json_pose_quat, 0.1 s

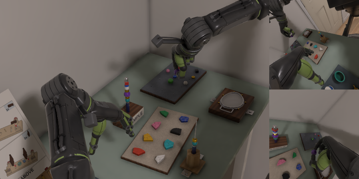R 461 -276 167, 1 1 -100, 63 -78 0, 7, tips 18 31 107, 18 61 108, 6 45 65, -10 41 58, -22 41 53. L 495 54 137, -2 0 -100, 42 91 -1, 96, tips 15 12 123, 21 -106 124, 4 -106 125, -13 -107 122, -28 -104 102. Base. Camera 65 609 789, 44 -69 -57, -86 -52 -3
{"right": {"position": [0.461, -0.276, 0.167], "rotation": [0.003, -0.943, -0.332, -0.006], "gripper": 0.007, "thumb": [0.018, 0.031, 0.107], "index": [0.018, 0.061, 0.108], "middle": [0.006, 0.045, 0.065], "ring": [-0.010, 0.041, 0.058], "little": [-0.022, 0.041, 0.053]}, "left": {"position": [0.495, 0.054, 0.137], "rotation": [0.010, -0.215, -0.977, 0.002], "gripper": 0.096, "thumb": [0.015, 0.012, 0.123], "index": [0.021, -0.106, 0.124], "middle": [0.004, -0.106, 0.125], "ring": [-0.013, -0.107, 0.122], "little": [-0.028, -0.104, 0.102]}, "base": [0.000, 0.000, 0.000]}

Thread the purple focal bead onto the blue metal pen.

{"right": {"position": [0.427, -0.235, 0.184], "rotation": [0.004, -0.945, -0.326, -0.001], "gripper": 0.000, "thumb": [0.017, 0.033, 0.105], "index": [0.019, 0.056, 0.106], "little": [-0.021, 0.040, 0.053]}}
